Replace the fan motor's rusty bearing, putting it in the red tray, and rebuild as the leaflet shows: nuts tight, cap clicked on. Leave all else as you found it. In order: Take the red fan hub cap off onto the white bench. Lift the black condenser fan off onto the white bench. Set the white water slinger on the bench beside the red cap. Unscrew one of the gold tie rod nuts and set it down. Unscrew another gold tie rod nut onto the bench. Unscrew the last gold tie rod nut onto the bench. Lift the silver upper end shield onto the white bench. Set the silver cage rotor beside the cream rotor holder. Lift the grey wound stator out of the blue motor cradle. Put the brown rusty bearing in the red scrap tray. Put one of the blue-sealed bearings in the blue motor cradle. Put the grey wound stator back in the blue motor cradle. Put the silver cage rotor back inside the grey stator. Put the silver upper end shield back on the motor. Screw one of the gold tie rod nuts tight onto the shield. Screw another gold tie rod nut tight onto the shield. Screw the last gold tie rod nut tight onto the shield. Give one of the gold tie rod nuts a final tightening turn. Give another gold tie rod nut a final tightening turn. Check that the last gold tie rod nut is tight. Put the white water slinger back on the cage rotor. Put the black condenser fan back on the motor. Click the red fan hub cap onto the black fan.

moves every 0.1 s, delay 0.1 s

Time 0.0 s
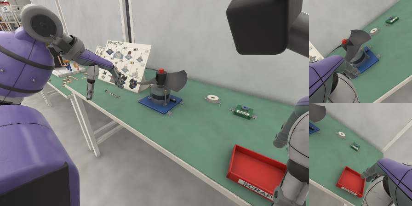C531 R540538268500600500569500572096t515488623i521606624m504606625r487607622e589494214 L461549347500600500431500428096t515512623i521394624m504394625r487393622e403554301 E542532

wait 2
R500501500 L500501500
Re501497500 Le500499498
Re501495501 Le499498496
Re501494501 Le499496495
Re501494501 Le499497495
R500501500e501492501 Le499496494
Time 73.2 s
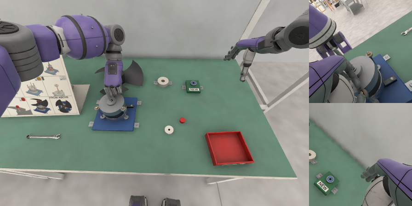C555 R577579342500600500487500599096t515488623i521606624m504606625r487607622e618528253 L458609340497600506520495598005t518468607i518439608m506457574r490460566e431535305 E504555

L498501499500531501500
L499500500500517501500
hold
hold
Lt500498500i500502500
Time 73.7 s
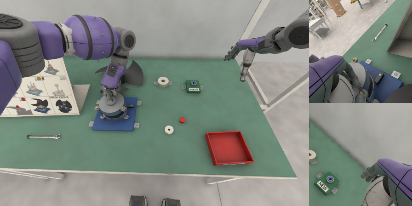C555 R577579342500600500487500599096t515488623i521606624m504606625r487607622e618528253 L458609340498600507547495588005t518468607i518438608m506456574r490460566e432533306 E504555

L500500500501499500500t500495500i500505500
hold
Lt500501500i501505500
Li501505500
L500501499500498500500i501505499
L500501500500492500500t500499499i500501499
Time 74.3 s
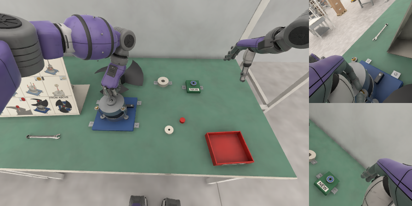C555 R577579342500600500487500599096t515488623i521606624m504606625r487607622e619528253 L458609340497600507545495589001t517467607i519446608m506456574r490460566e431533306 E504555

L500501501500483500500t500496498i500502498m500500499r500500499
L501500501500470500500t500495498i500503498m500500497r500500497e498504499
L501500501500459500500
L501500501500453499500t501496498i501505497m500500497r500500497
L500501502500451499500t501494498i501506497m500500497r500500497e481505493
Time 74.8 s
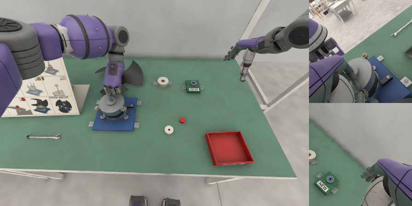C555 R577579342500600500487500599096t515488623i521606624m504606625r487607622e618528253 L458609340494600505499494600000t517466606i519445608m506456571r490460563e428536305 E504555

L500501502500451500500t501494497m500500497r500500497
L499501502500451500500
L499501502500452499500t500493497i501507496m500500497r500499497e464500483
L498501502500452500500
L498501501500453500500m500500497r500499498
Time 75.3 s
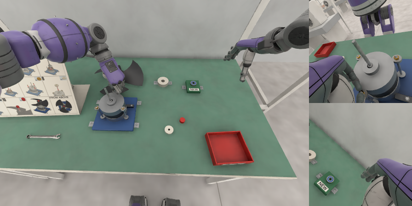C555 R577579342500600500487500599096t515488623i521606624m504606625r487607622e619528253 L459609341492600498417494555000t517466606i519445608m506456566r490459558e413536298 E504555

L497501501501453500500e463494475
L497501501501452500500m500499497r500499498
L497501501501452499500
L496501500501453499500e474486477
L496501500500455500500e482479484
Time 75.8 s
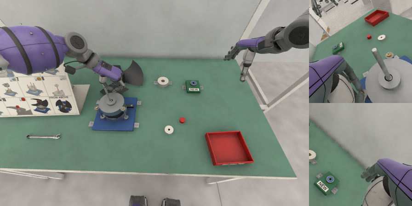C555 R577579342500600500487500599096t515488623i521606624m504606625r487607622e618528253 L458609342495600494402494481000t517465606i519445608m506455563r490458556e396532286 E504555

L497501499500461500500e489478490
L498501499501468500500
L498501499501471500500e498482498
L498501498500472500500
L498501498500470500500
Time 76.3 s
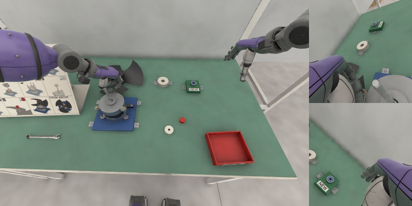C555 R577579342500600500487500599096t515488623i521606624m504606625r487607622e618528253 L457608342500600492433494426000t517465606i519445608m506455563r490458556e393523283 E504555

L498501498500469500500
L498501498500466500500
L498501498500460500500e503511503
L498501497501454501500
L498501497501451501500
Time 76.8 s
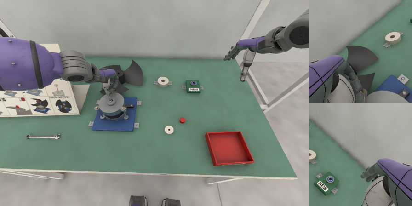C555 R577579342500600500487500599096t515488623i521606624m504606625r487607622e618528253 L457609342505600493490494401000t517465606i519445608m506455563r490458556e394528284 E504555

L499501497500452501500e521509521
L499501497500452501500
L500501497500452501500e529508524
L500501497500453501500
L500501497500452501500
